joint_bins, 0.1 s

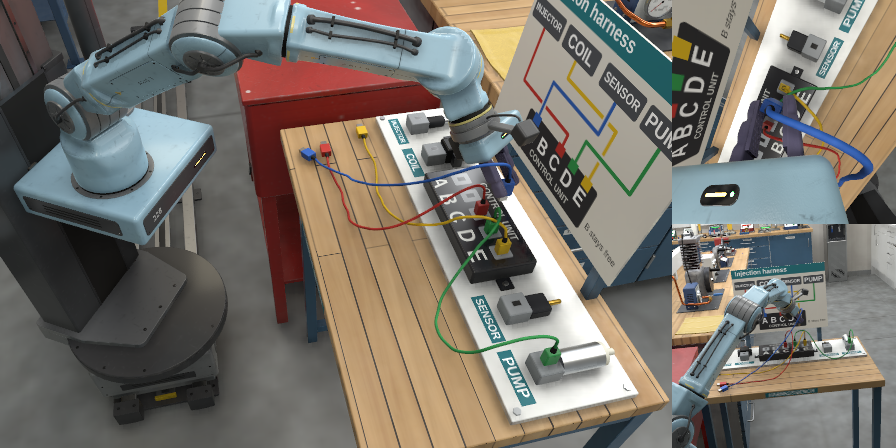R joints 14 51 35 56 -72 61 -146, 819 -41 178, 57 -24 -79, -40 -92 -1, 23. Torso joints 430. Base. Camera 785 -687 744, -22 64 -73, 95 33 1

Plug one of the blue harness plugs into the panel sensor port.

132 135 129 115 132 129 113 0 128 128 128 128
